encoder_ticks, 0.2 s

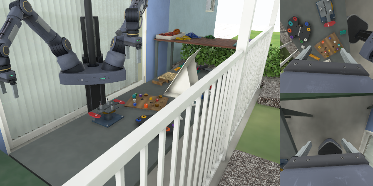R joints 20 32 -6 85 -18 56 29, 480 -421 160, 0 0 -100, -69 -73 0, 103. L joints 6 22 17 87 -27 77 -49, 478 225 310, 1 0 -100, -92 -38 -1, 100. Torso joints 536. Base. Camera 1619 34 597, -90 18 -39, 20 98 0
2273,2411,1985,3020,1840,2682,2374,103,2111,2295,2247,3041,1743,2922,1487,100,536,0,0,2048

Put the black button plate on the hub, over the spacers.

2272,2412,1985,3020,1840,2682,2374,103,2130,2255,2230,3029,1762,2961,1507,100,536,0,0,2048
